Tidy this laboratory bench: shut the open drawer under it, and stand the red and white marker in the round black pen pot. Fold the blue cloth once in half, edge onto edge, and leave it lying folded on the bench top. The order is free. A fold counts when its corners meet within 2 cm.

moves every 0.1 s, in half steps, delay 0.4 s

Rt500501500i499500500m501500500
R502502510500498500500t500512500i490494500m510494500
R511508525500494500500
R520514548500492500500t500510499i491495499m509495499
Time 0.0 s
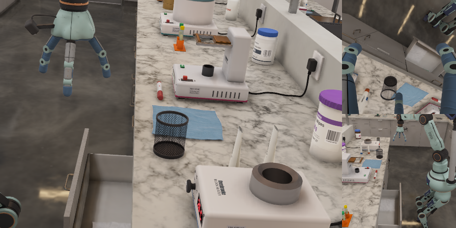C524 R456593494500600500493500600142t500418647i571541647m429541647e393519553

R531520572500490500500t500507499i491495499m509495499
R535524589502490501500t500506500i490495500m510495500
R537526596503490500500t500505500i490494500m510494500
R537528596503490500500t500506500i489494500m511494500
R539526594501488498500t500507500i490494500m510494500
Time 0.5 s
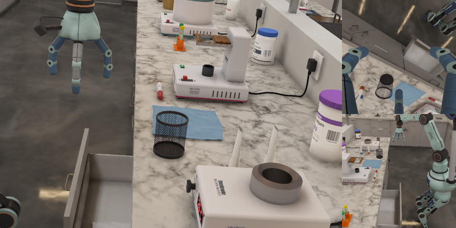C524 R461596504500600499488501599117t500433646i557533647m443533647e393518557

R540526596501486498500t500508500i490494500m510494500
R539528594503486500500t500509500i490494500m510494500
R539528594503486500500t500509500i490494500m510494500
R539528594503484500500t500509500i490494500m510494500
R539526594503484500500t500511500i490494500m510494500
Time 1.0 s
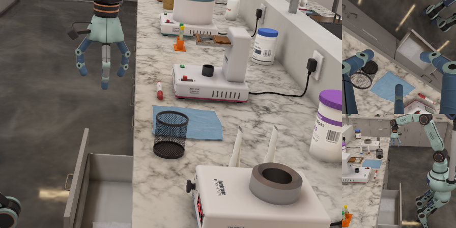C524 R471603530500600500477500597086t500443647i542524647m458524647e395517566

R539526594501486498500t500512500i494497500m506497500
R539528594501486498500t500512500i496497500m504497500
R539526594503486500500t500512500i497498500m503498500
R540526596503486500500t500504499i493496498m507496498
R539526594501486498500t500514495i479488491m521488491
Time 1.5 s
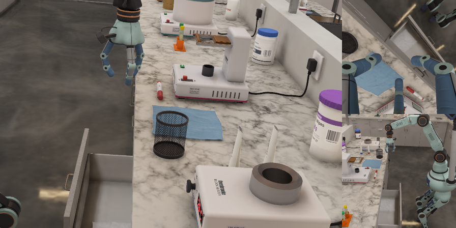C524 R482611556500600501463499593054t500459647i528516647m472516647e402520573

R539528594501488498500t500505499i494497498m506497498
R540528596503488500500t500513496i488493494m512493494
R538526592503490500500t500496503i511507505m489507505
R537524587501490498500
R529520571501490498500
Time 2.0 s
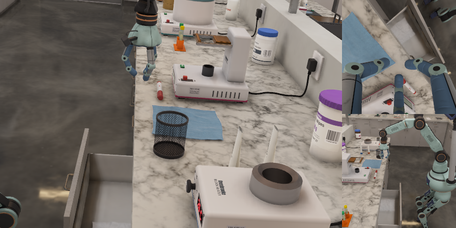C524 R493618582499600502452498587020t500476644i513507642m487507642e411526581

R519514547503492500500
R509506520503494500500
R502502507i501500500m499500500
hold
R500500500
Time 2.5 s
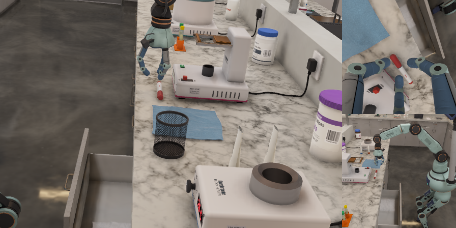C524 R501624603499600503444497583038t500473647i523514647m477514647e419535589

hold
hold
R506512502
R514528509
R521550515500502500500
R524564515
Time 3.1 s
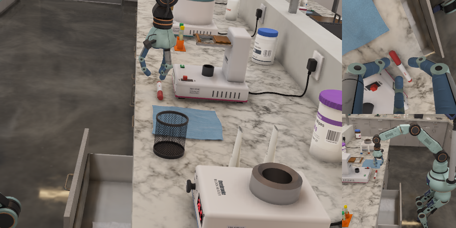C524 R502624603499600504443497582040t500472647i524514647m476514647e419536590

R518568510
R510556503
R504540501
R502526501
R500514500
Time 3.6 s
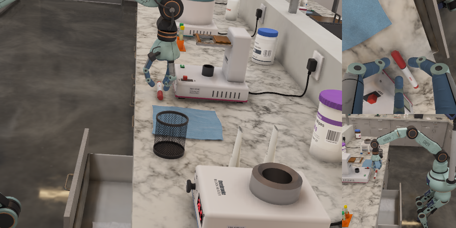C524 R506638606499600504443496582040t500472647i524514647m476514647e426545592

hold
hold
Rt500504501i495497500m505497500
R499502502
Rt500505500i495497500m505497500
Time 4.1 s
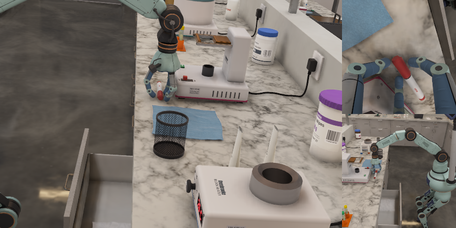C524 R507644606500600503443497582039t500473646i524514647m476514647e428547592

Rt500506500i495497500m505497500
Rt500506500i499500500m505497500
Rt500502499i496498498m503499498
R500504500t500504497i490494495m508497496
Rt500508496i484491492m512495494
Rt500509496i484491492m513495494
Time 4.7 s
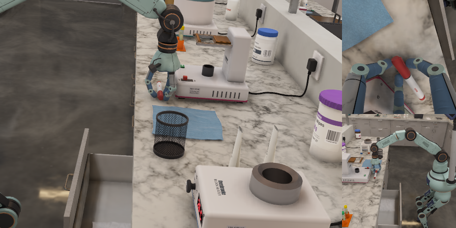C524 R507643607500600503443497582028t500479647i520511647m481510647e428547592

hold
Ri485491493m509500497
Ri486492494
Rm509501497
hold
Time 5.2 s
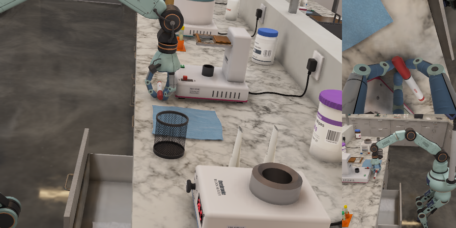C524 R507644607499600504443497582018t500484645i517510646m486505644e428547592

Ri486491493
Rm510502497
hold
hold
R497492500m510502497
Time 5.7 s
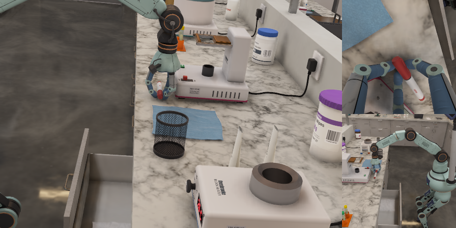C524 R507644607499600504443496582018t500484644i518510646m487506644e428547592

R493476499
R488458498
R484444497t500506498i485492493m509496495
R486442499
R488454498
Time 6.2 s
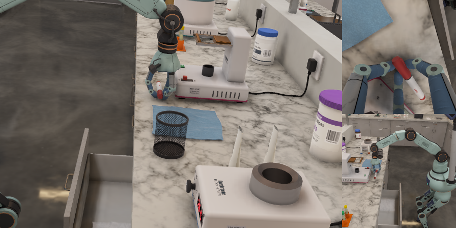C524 R507643607499600504443496582018t500484644i518510646m487506644e427547592

R493474499500500500500
R498490499m509500497
hold
hold
hold
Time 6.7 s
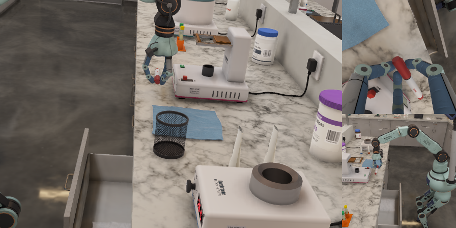C524 R503629606500600504443497582016t500485644i518510646m487504644e421538591

R501490486494500501500i486491493m509501496
R504480470488500498500
R506464448478500498500
R509452430471498497500
R512444419467498496500i487491493m509502497
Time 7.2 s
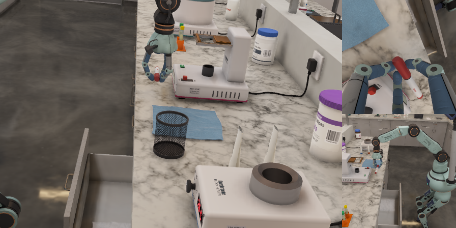C524 R503629606500600504443497582016t500485644i518510646m487504644e421538591

R512442416464498496500
R512444416463498495500
R512446414463500495500
R511450411463500495500
R513456409463498495500
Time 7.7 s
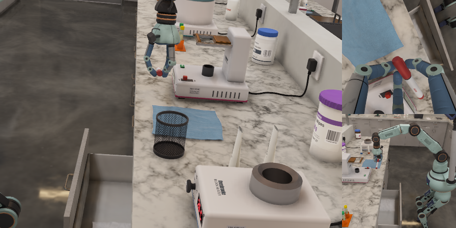C524 R506617588503598480443518580016t500485644i518510646m488504644e420536589

R513458409461498497500
R513464409461498497500
R514470408460498495500i486490493m509503497
R514476408460498495500
R513480409461498494500
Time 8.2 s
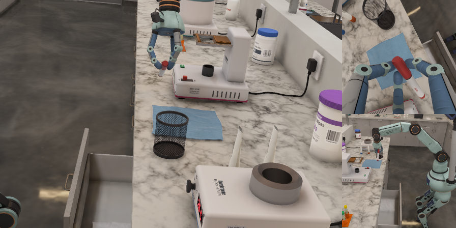C524 R509604566507587452443543570016t500485644i518510646m488505644e419535587

R512484406461498494500i484493493m507497496
R513486409461498497500
R513486409461498497500
R513486409463498495500i486492493
R512488416465498495500i487491493
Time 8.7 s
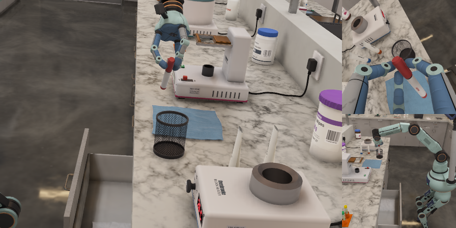C524 R513595537511562423445569547016t500485644i519509647m489506644e421537583

R510492438474498497500m509501497
R506494461483498499500
R501496483491500498500i487491493
hold
R500500500
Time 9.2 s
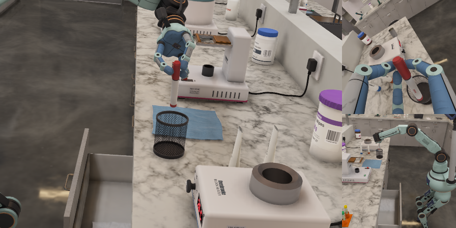C524 R516591513514534407447582522016t500485644i518510647m488503643e425542577

Ri487490493
R500504500
R497516500503500497500
R496532502509498492500
R493552502516498487500
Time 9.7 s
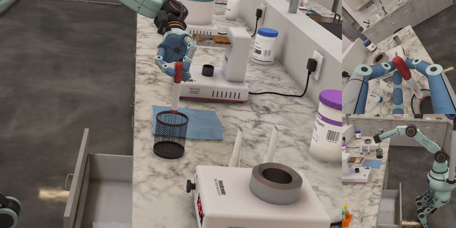C524 R517590510515529405447583517016t500485644i518510647m488503644e425542576

R492564501518498484500
R492568501520498483500
R490566502518498484500m509502497
R490554502516498487500
R494544501513498490500
